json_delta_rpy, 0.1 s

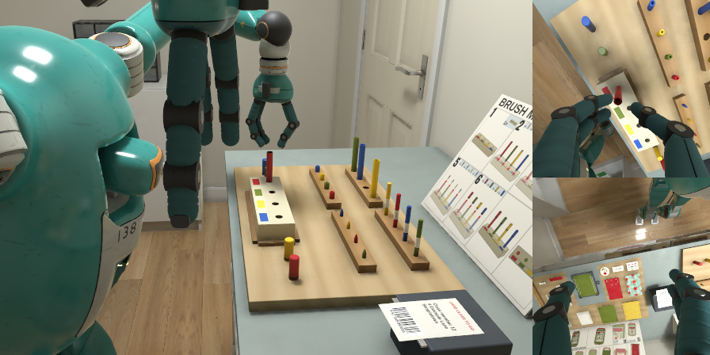R 321 -354 373, 0 0 -100, 0 100 0, 126, tips 0 -75 146, 12 74 147, -12 74 147. L 354 356 163, 0 0 -100, 93 -38 0, 25, tips 0 21 145, 12 -20 146, -12 -22 146. Base. Camera 379 -688 493, -3 93 -37, 100 4 1

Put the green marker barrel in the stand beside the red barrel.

{"left": {"position": {"x": 14.0, "y": 10.9, "z": 6.5}}}
